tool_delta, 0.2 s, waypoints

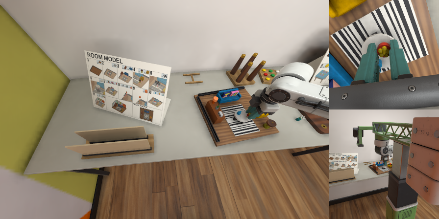R 413 469 275, 7 100 0, -8 0 -100, 21. Base. Head -3 57. Camera 561, 0 84 54, 100 0 0

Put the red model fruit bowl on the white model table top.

R500498505500500500490 B500500500
